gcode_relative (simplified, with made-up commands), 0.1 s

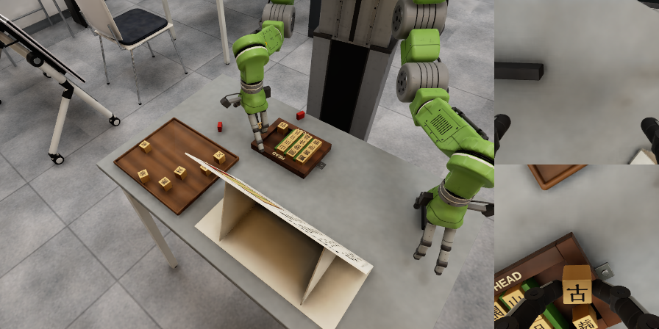R 386 -120 83, 1 -2 -100, -59 -81 1, 126, tips 18 -103 129, 18 104 128, -18 19 147, -18 -19 147. L 473 406 62, 0 -1 -100, 97 25 0, 126, tips 18 99 131, 18 -103 128, -18 -68 146, -18 68 146. Base. Camera 986 284 782, -51 -38 -77, -53 85 -6

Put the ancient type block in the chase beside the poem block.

T1 G91 G1 X-9.6 Y12.1 Z-2.4 A0.0 B0.0 C6.1 S126.1
